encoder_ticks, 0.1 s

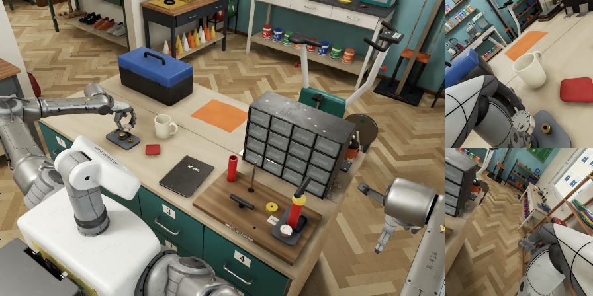R joints 51 125 -42 95 -71 65 -162, 462 -578 363, 0 0 -100, 93 -36 -1, 104, tips 9 -10 133, 25 112 135, 7 113 135, -11 113 131. L joints 53 93 -64 101 85 -39 17, 638 544 93, 0 0 -100, -99 17 0, 34, tips 14 -26 134, 25 -76 136, 6 -76 135, -11 -46 60. Torso joints 708. Base. Camera -200 -466 1026, 67 39 -64, 54 -84 6
2623,3469,1572,3126,1236,2792,208,104,9,-10,133,25,112,135,7,113,135,-11,113,131,2652,3101,1323,3192,3016,1599,2243,34,14,-26,134,25,-76,136,6,-76,135,-11,-46,60,708,0,0,2048

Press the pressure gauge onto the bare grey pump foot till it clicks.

2623,3469,1572,3126,1236,2792,208,104,9,-10,133,25,112,135,7,113,135,-11,113,131,2650,3100,1322,3194,3012,1601,2247,20,17,-73,113,22,-49,126,6,-53,126,-11,-46,61,708,0,0,2048
